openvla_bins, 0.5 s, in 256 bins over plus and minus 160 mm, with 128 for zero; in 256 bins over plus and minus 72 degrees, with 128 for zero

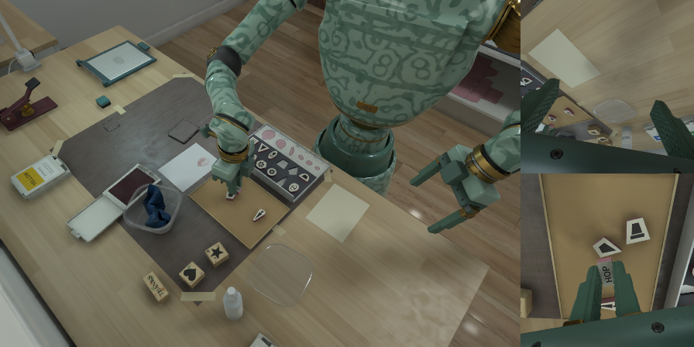R -62 31 840, -3 62 78, 47 -68 56, 14. L 333 60 686, -43 56 71, 4 80 -60, 100. Base. Camera 753, 2 -60 -80

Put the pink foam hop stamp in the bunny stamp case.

135 47 197 128 142 145 18 128 128 128 128 128 128 232 128 128 128
